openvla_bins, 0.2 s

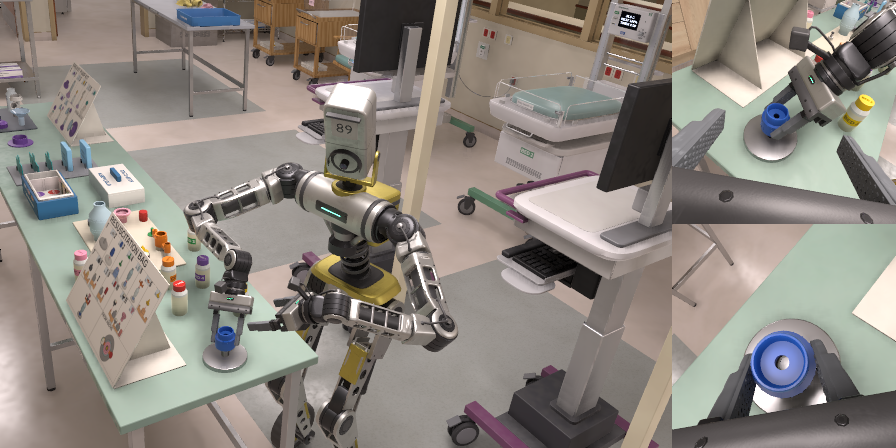R -292 305 1722, -14 98 -15, -99 -13 4, 51. L -174 225 1625, -84 14 53, 45 -38 81, 110. Base. Camera 1159, 10 -88 -46

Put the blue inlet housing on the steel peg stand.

127 138 133 128 128 128 96 128 128 128 128 128 128 255 128 128 128
